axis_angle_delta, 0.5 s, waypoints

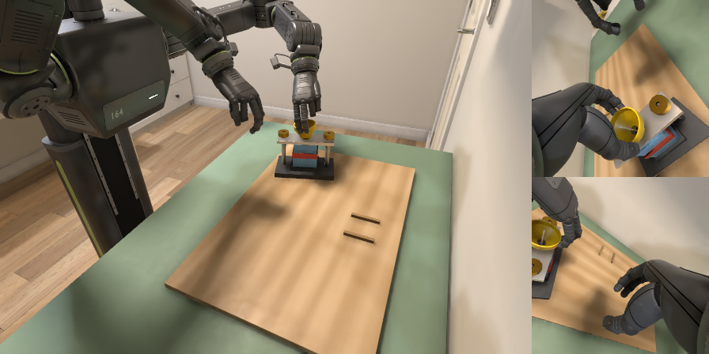R 413 21 970, 0 0 -100, 97 -25 0, 36, tips 13 15 104, 20 63 105, 5 64 105, -8 33 55, -18 32 50. L 494 160 925, 14 6 -99, -27 96 2, 48, tips 12 -10 105, 20 -70 105, 5 -70 105, -8 -35 47, -18 -35 43. Base. Camera 736 -518 1261, -38 73 -57, 90 44 -4

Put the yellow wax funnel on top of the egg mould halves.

right position: 0.0 0.0 0.0; gripper: 3.6; thumb: -0.1 0.0 0.0; middle: 0.0 -0.1 0.0; ring: 0.0 0.0 0.0; little: 0.0 0.0 -0.1
left position: 0.3 0.0 -0.3; rotation: -0.33 0.94 0.00 6.3; gripper: 3.3; thumb: 0.1 -1.2 -0.1; index: -0.1 0.5 0.1; middle: 0.0 0.7 -0.1; ring: 0.0 0.0 0.0; little: 0.0 0.0 0.0
base: 0.0 0.0 0.0
